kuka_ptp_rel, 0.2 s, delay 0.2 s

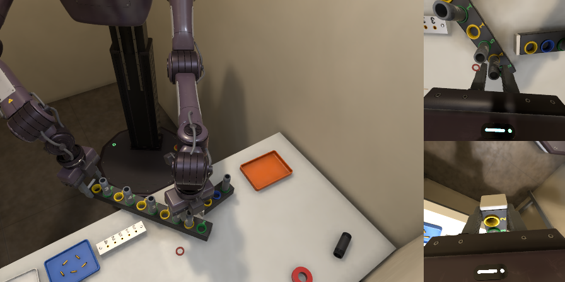R joints 63 14 -81 61 -65 -17 58, 550 -1 31, 8 23 -97, -94 34 0, 45. L joints 44 5 6 51 -8 -95 31, 657 288 100, 0 -1 -100, -51 86 -1, 26. Torso joints 817. Camera 1006 301 820, -64 5 -77, -1 100 7

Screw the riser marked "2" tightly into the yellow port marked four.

R: GRIP(34.8)
L: PTP_REL {A1 0.61, A2 -0.47, A3 -1.21, A4 -1.01, A5 9.28, A6 0.26, A7 10.47}
L: GRIP(0.1)
